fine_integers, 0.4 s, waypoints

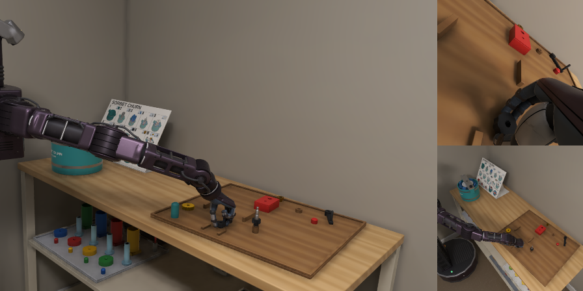R 537 -561 23, 0 0 -100, 99 -12 0, 23, tips 12 22 104, 20 58 105, 5 58 105, -8 34 54, -18 33 49. Base. Camera -293 -1445 547, 65 72 -22, 75 -66 7
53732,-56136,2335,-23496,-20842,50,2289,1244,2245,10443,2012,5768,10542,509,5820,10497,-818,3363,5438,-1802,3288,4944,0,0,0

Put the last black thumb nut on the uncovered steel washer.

53752,-56092,4678,-23497,-20842,52,723,1353,3799,10026,1888,4904,10338,509,5120,10297,-816,3362,5117,-1655,3288,4663,3,0,3
